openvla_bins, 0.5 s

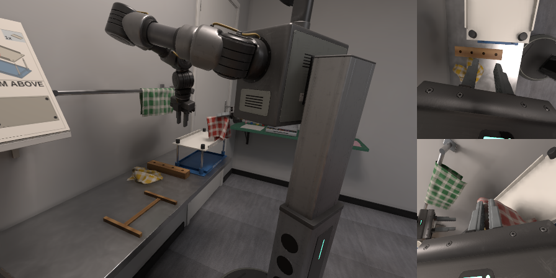R 61 -127 1153, -96 9 27, 28 44 85, 10. L -126 -78 977, -9 81 57, 80 41 -45, 31. Base. Camera 487, 7 -96 -28

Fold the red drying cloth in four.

151 146 123 73 121 150 7 128 128 128 128 128 128 71 128 128 128
